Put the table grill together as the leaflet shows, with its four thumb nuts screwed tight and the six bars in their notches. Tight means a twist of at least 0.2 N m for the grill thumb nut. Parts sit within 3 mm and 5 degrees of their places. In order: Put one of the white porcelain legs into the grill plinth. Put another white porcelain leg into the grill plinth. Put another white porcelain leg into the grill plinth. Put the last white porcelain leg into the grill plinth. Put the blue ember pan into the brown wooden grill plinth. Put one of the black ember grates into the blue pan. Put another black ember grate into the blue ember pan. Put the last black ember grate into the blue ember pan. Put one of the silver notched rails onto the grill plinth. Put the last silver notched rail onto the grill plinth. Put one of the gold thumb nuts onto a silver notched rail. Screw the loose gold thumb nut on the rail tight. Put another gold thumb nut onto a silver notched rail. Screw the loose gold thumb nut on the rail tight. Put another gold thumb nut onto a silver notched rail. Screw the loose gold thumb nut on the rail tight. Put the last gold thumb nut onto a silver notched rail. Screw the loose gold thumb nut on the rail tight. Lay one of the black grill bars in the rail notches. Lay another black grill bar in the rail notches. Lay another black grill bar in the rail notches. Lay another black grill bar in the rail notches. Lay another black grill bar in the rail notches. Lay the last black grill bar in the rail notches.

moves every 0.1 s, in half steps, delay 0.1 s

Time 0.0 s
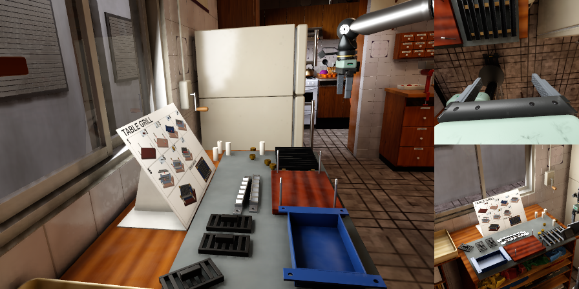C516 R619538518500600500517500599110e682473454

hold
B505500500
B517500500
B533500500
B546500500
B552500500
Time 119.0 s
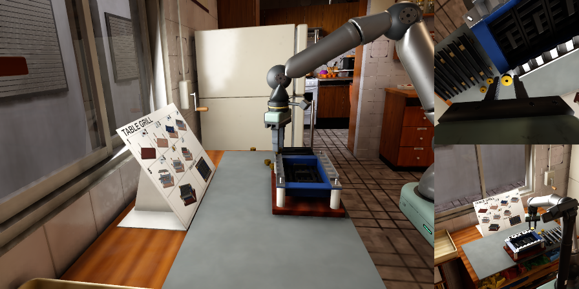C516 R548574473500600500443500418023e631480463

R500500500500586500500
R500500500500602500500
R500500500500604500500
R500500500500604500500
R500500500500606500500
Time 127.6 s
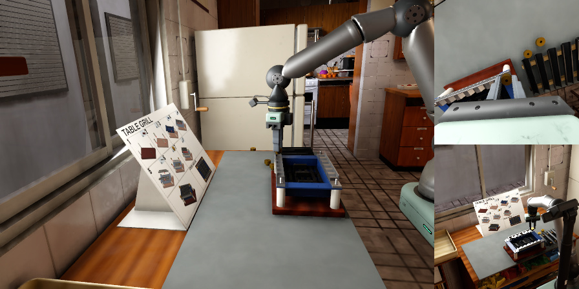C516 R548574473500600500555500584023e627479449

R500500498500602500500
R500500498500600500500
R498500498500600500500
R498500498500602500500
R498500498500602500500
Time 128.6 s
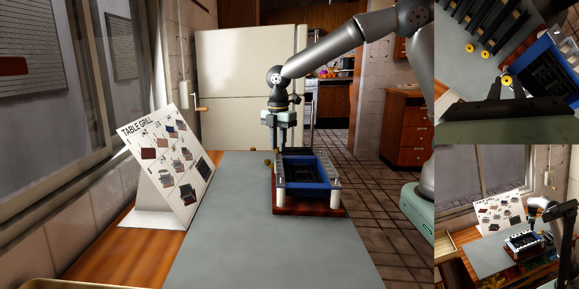C516 R548574473501600500557500418023e624479440

R498500498500594500500
R498500498500558500500
R498500498500518500500
hold
hold
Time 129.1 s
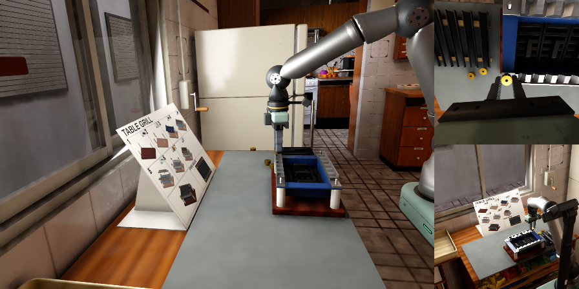C516 R548574473501600500495500400023e623480438

R498500498500496500515
R498500498500486500506
R500500500500450500500
R500498502500414502500
R500498502500402502500
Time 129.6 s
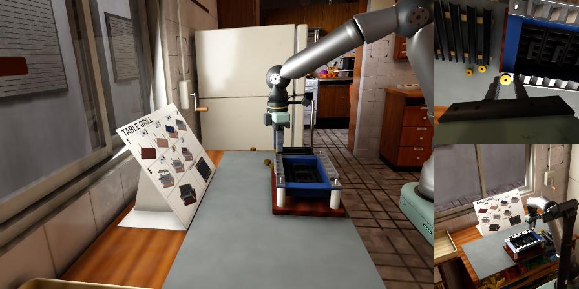C516 R548574472501600500513500401029e623480439

R500500500500400500500
R500500500500400500500
R500500500500398500500
R500500500500398500500
R500500500500400500500
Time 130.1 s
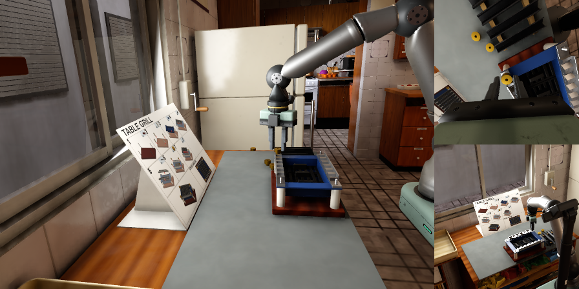C516 R548574472500600500589500455029e625479443

R500500500498400500500
R500500500498400500500
R500500500500400500500
R500500500500398500500
R500500500500398500500
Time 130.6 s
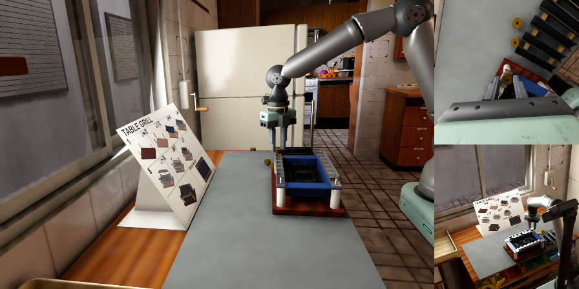C516 R548574472500600500588500548029e626479447

R500500500500400500500
R500500500500400500500
R500500500500400500500
R500500500500400500500
R500500500498398500500
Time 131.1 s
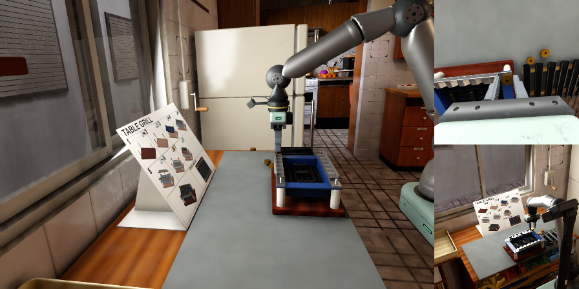C516 R548574472500600500509500600029e627479451

R500500500498398500500
R500500500500400500500
R500500500500400500500
R500500500500398500500
R500500500500398500500
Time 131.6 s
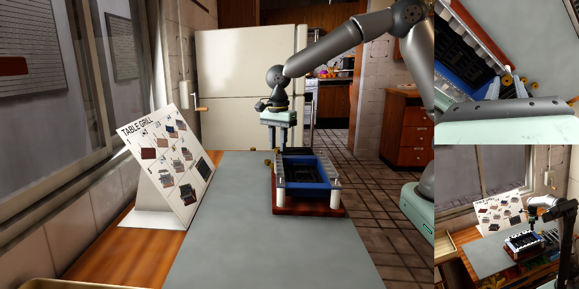C516 R548574472500600500423500564029e628479455

R500500500500400500500
R500500500498400500500
R500500500498400500500
R500500500500398502500
R500500500500406502500
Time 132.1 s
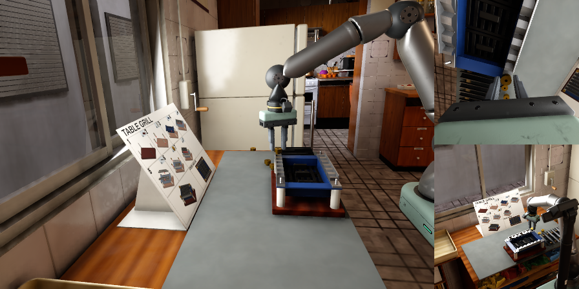C516 R548574472501600500404501472029e629479459

R502500500500444500500
R500500500500482500500
hold
R500500500500500500500
R500500500500500500485
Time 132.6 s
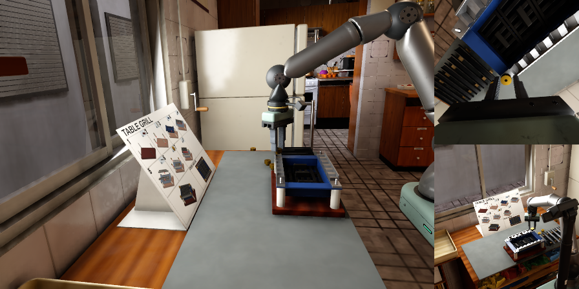C516 R548574472500600500426500433029e630480461

R500500500500504500500
R498500500500514500500
R498500500500548500500
R498500500500584500500
R498500500500600500500
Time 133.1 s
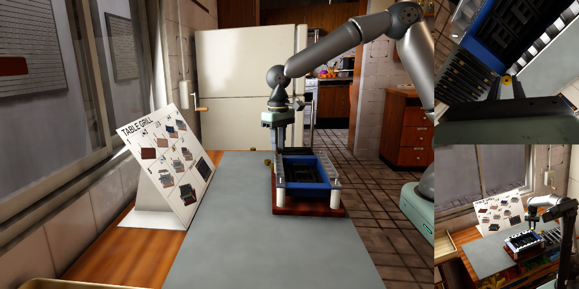C516 R548574473500600500416500446023e630479461

R498500500500602500500
R498500500502602500500
R498500500502602500500
R498500500500600500500
R500500500500600500500
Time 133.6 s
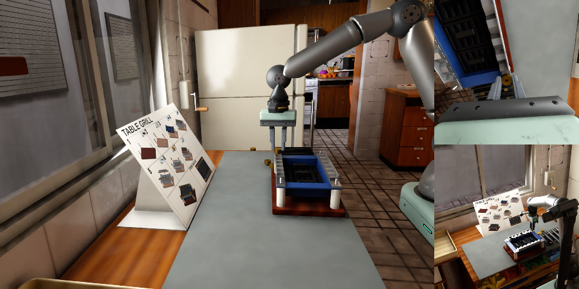C516 R548574472500600500408500539023e629479456

R500500500500602500500
R500500500500600500500
R500500498500600500500
R500500498500600500500
R500500498500600500500
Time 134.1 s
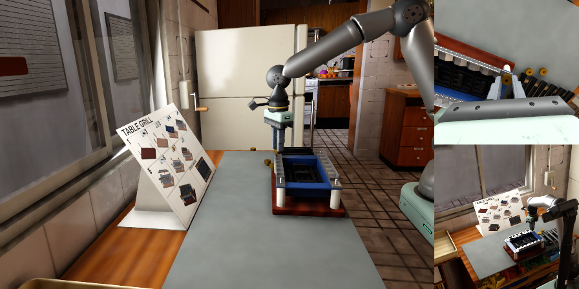C516 R548574473500600500480500598022e628478452

R500500498500602500500
R500500498500602500500
R500500498500600500500
R498500498500600500500
R498500498498600500500
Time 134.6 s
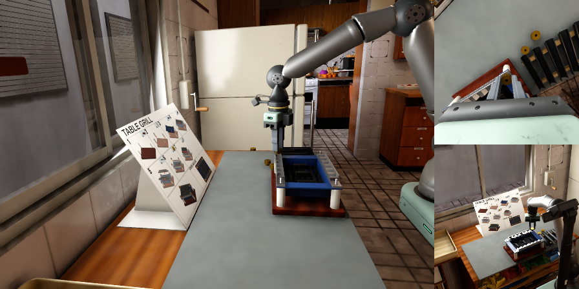C516 R548574473500600500569500572022e627478448

R498500498498600500500
R498502498500600500500
R498502498500600500500
R498502498500600500500
R498502498500600500500
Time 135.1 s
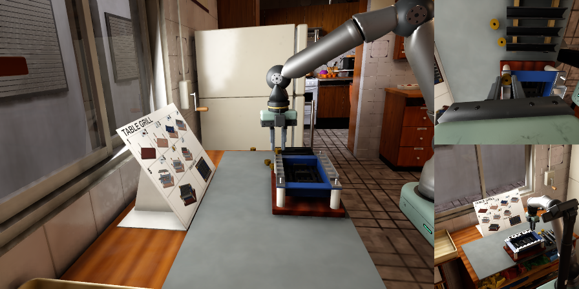C516 R548574473500600500599500483022e625479444

R498502498500600500500
R498502498500602500500
R498502498500600500500
R498502498500600500500
R498502498500594500500
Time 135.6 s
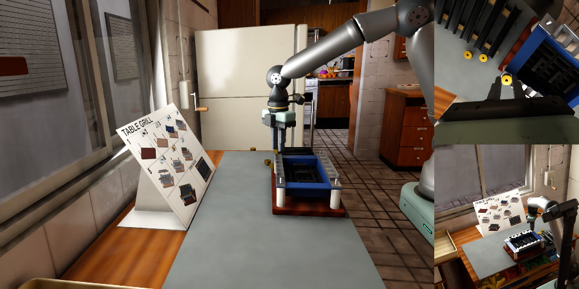C516 R548574473500600500542500409022e624479440

R498502498500558500500
hold
R498502498500502500500
hold
R498502498500498500514
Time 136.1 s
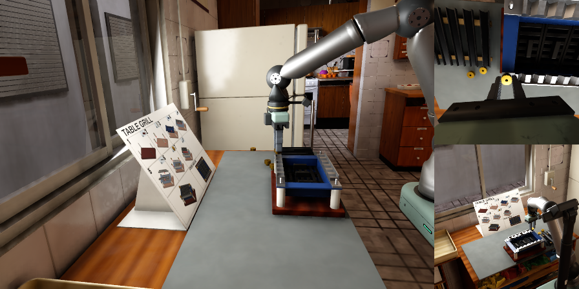C516 R548574473500600500497500400022e623480437

R498500498500494500507
R500500500500486500500
R500500500500452500500
R500500500500416500500
R500498502500402500500
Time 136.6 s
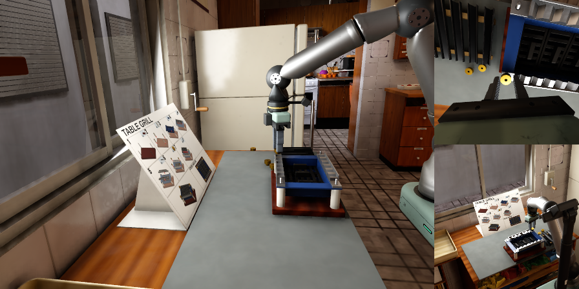C516 R548574472500600500516500401029e623480438

R500498500500400500500
R500500500500398500500
R500500500498400500500
R502500500498400500500
R500500500500398500500
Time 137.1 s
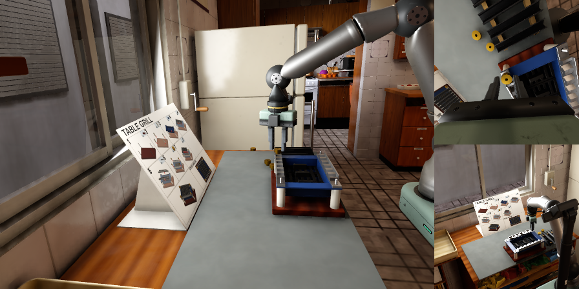C516 R548574472500600500590500456029e625479443

R500500500500398500500
R500500500500400500500
R500500500500400500500
R500500500498400500500
R500500500498400500500
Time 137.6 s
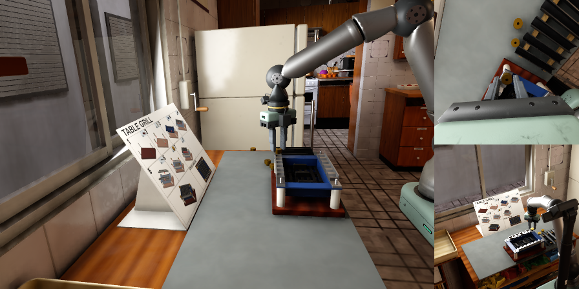C516 R548574472500600500586500550029e626479447

R500500500500400500500
R500500500500400500500
R500500500500400500500
R500500500500400500500
R500500500500398500500
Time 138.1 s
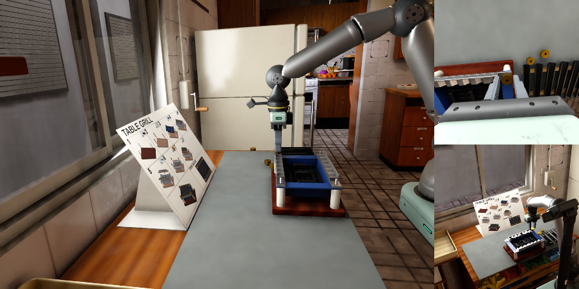C516 R548574472500600500507500600029e627479451

R500500500498398500500
R500500500498400500500
R500500500500400500500
R500500500500400500500
R500500500500400500500
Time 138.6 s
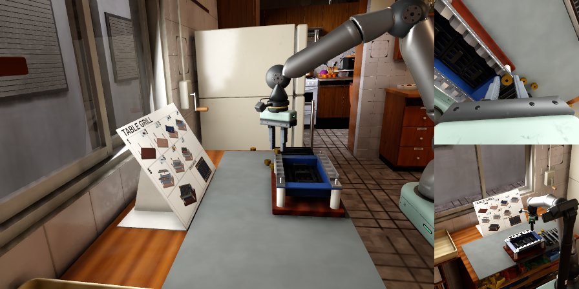C516 R548574472500600500421500562029e628479454

R500500500498406502500
R500502500500442500500
R500502500500480500500
hold
hold
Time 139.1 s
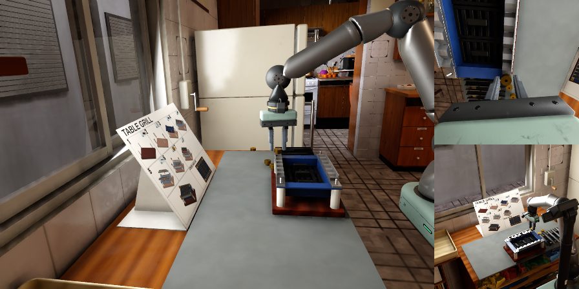C516 R547574472500600500400500502029e629479457

R500500500500506500485
R500500500500516500500
R500500500500550500500
R500500500500584500500
R500500500500598500500
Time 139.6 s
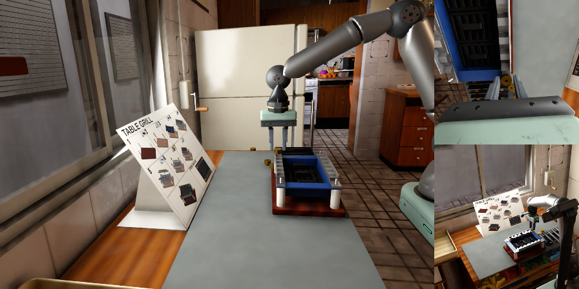C516 R548574472500600500402500521029e629479457

R500500502502602500500
R500500500502602498500
R502500500500602500500
R502500500500600500500
R502500500500602498500
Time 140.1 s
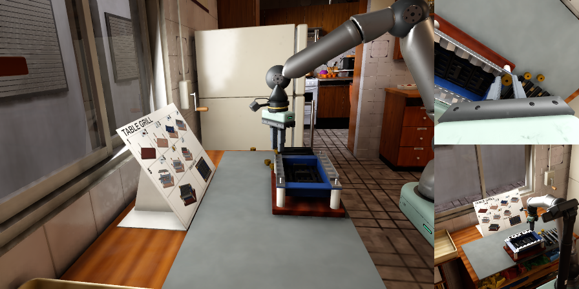C516 R547574472500600500461500592023e628479452

R502500498500602498500
R502500498500602500500
R502500498500602500500
R502500498500602498500
R503500497498602498500
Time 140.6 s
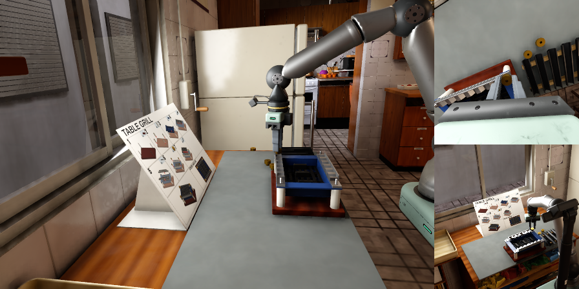C516 R547574473500600500555500583023e627479448

R503500497500600500500
R501500496500600500500
R501500496498602500500
R501500496498602500500e497502493
R501500496500602500500
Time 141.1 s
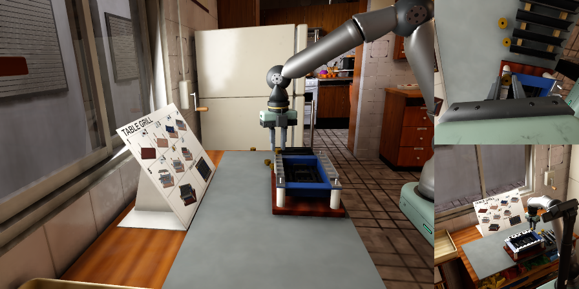C516 R548574473500600500600500501023e626479444

R499500496500602500500
R499500496500596500500
R500500500500560500500
R502500500500520500500
hold
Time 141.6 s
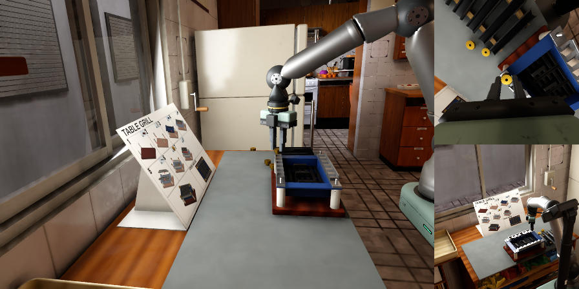C516 R548574472500600500567500426023e625479442

hold
R500500500500528500500
R500500500500554500500
R500500500500538500500
hold
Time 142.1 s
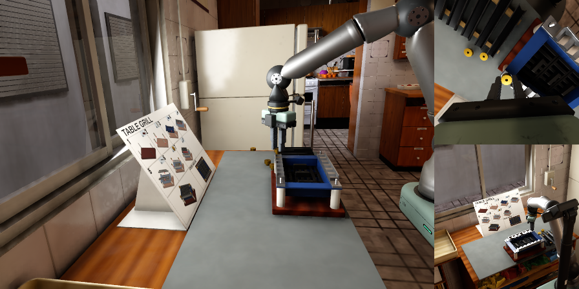C516 R548574473500600500550500413022e624479441

R500500500500504500500
hold
R500500500500502500517
hold
hold
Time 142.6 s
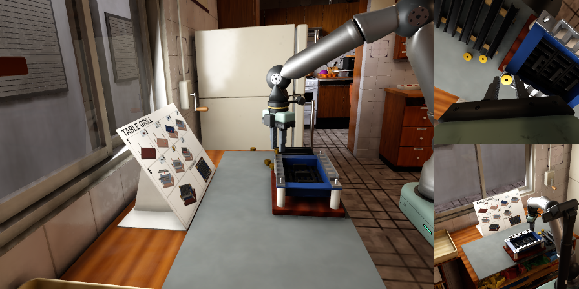C516 R548574473500600500545500411039e624479440

hold
R500496500
R500480500
R500460500
R499448506500496500500
R499446514500488498500
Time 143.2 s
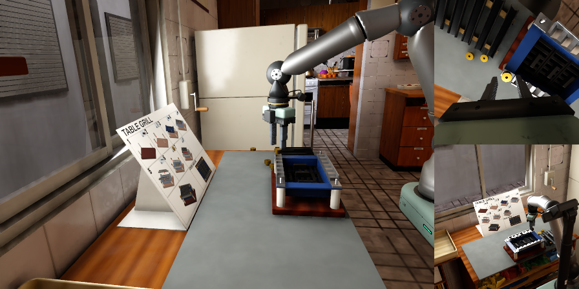C516 R548569473500600500545500411039e626478440

R498470528500474498500
R494502544500460500500
R490522565498444500500
R488530581500428500500
R487534594500420500500
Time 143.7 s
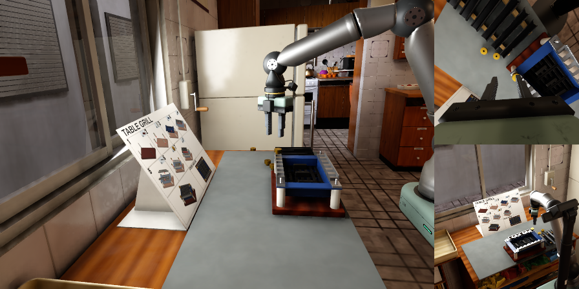C516 R546564483501600500571500429039e624480445

R487536597500414500500
R486536599500412500500
R487536597500412502500
R487536597500414502500
R487536597500414500500
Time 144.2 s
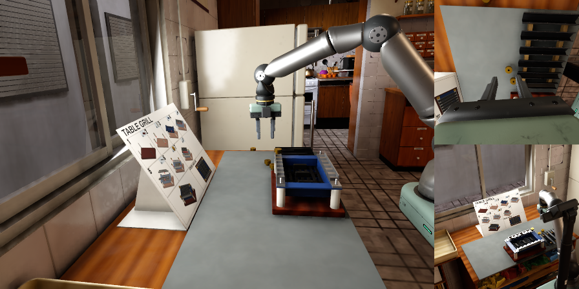C516 R543574510500600500600500503039e614489461

R487536597500412500500
R487536597500412502500
R487534597500414502500
R487534594502416500500
R488532583502424500500
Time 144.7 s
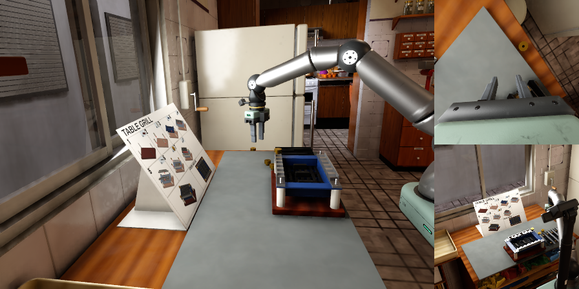C516 R539584537500600499565500576039e607504482

R491526568500438500500
R494518548500456502500
R495510530500474502500
R497504514502488500500
hold
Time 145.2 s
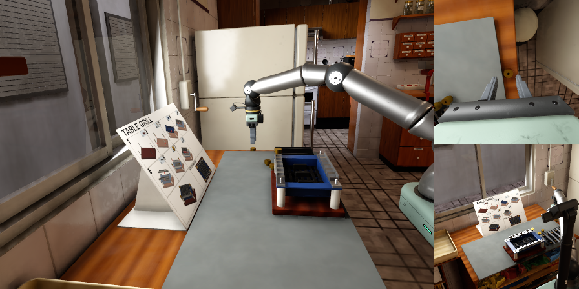C516 R537590554500600499518501598039e605520495

hold
R500500500500500500500
hold
hold
R502518500
R502534502
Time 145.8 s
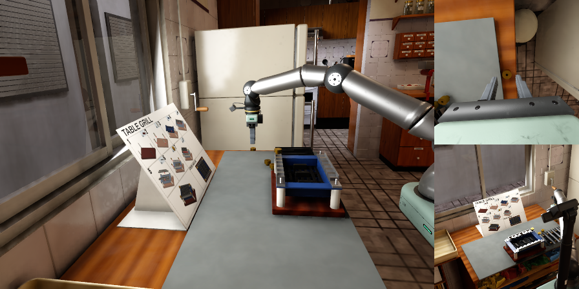C516 R537590554500600500516500599039e604520495

R500538502
R500530500
R500518500
hold
hold
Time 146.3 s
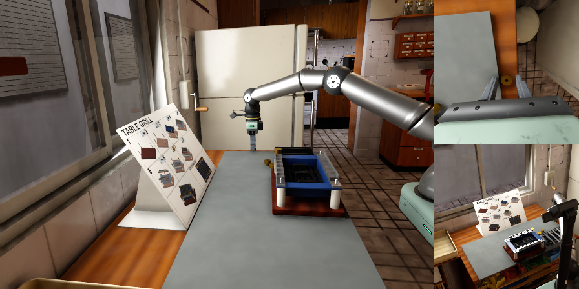C516 R537598554500600500516500599039e604522496

hold
R500498500500500500475
hold
hold
hold
R500492500
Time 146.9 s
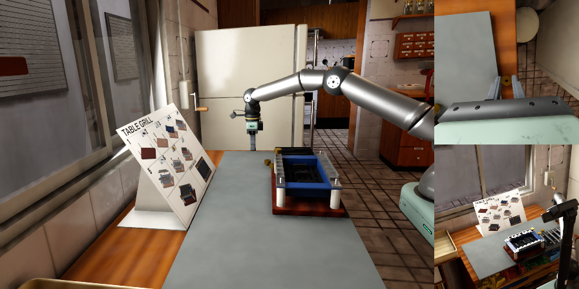C516 R537598554500600500516500599022e604522496

R500476500
R500460500500500500490
R500450498
R500458500
R500480500
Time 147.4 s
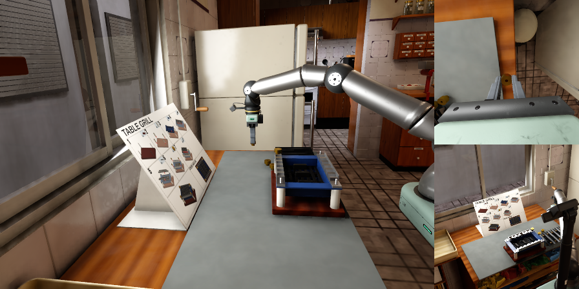C516 R537589554500600500517500599022e604520495

hold
hold
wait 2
R507494485500490500500
R515488469500476500500
R526480446500460500500
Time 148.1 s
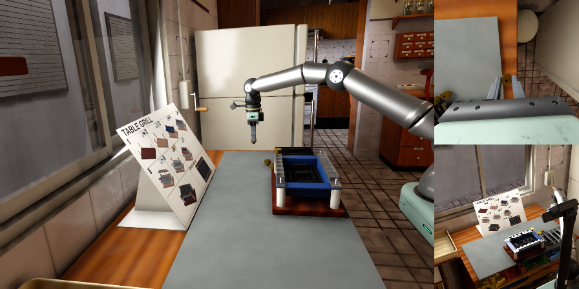C516 R538587552500600500511500599022e605518494

R536476430500446500500
R545470418500436500500
R548468412498432500500
R547468410498430498500
R547468410500430498500
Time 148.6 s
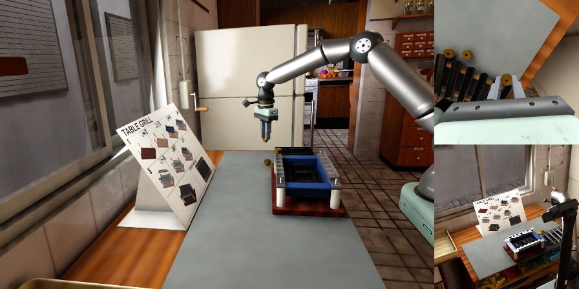C516 R549580531500600500455500589022e619496483

R547468410500432500500
R546468412498432500500
R545468410498430498500
R547470410498430498500
R546468412498430500500
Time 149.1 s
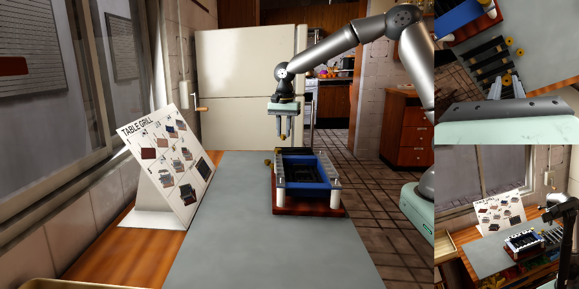C516 R562571506500600501409500542022e635480469

R546468412498430500500
R545468410498430500500
R545468410500432500500
R544470413500434500500
R541472419498436498500
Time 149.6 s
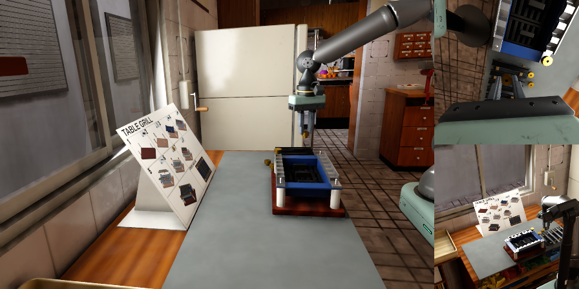C516 R575563481499600501403500476022e651471451

R533480434498448498500
R523492452498464500500
R512512474498480500500
R504526491500492500500
R501522496
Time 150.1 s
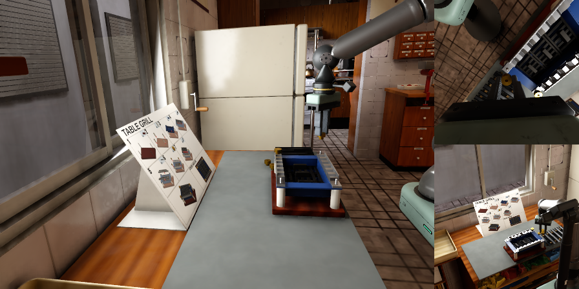C516 R581562467500600500418500443022e661469439

hold
hold
hold
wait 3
R500514500
R500528500498498500500
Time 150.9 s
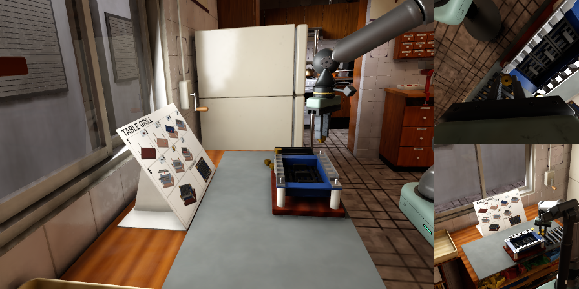C516 R581564467500600501418500442022e660469439

R500530502
R500526500
R500522500
R500518500
R500514500
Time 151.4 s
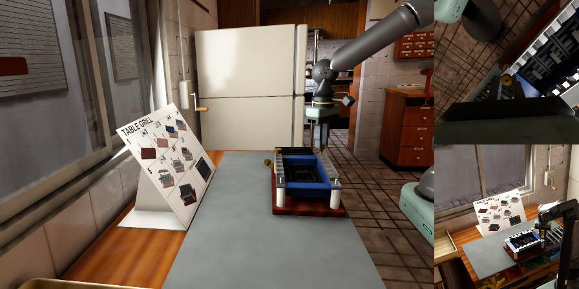C516 R581571467500600500419500442022e657470442

R500512500
R500508500
hold
hold
R500502500500504500500
R500502500500516500500
